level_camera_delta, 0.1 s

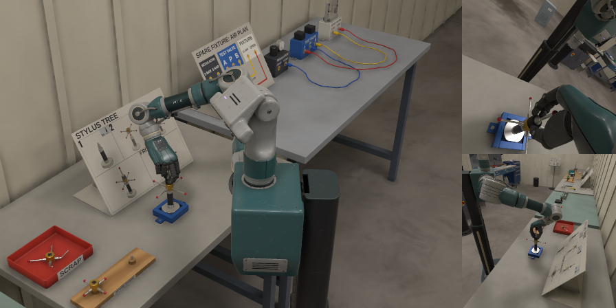R -191 1169 1687, 2 100 1, 62 -1 -78, 16, tips 14 31 124, 24 62 125, 6 63 125, -10 43 56, -22 42 51. Base. Camera 1314, 0 54 84, 100 -1 0

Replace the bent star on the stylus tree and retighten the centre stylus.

R499502499500533501485t502512496i499495498m500493497r500500500l501499501 B500500500
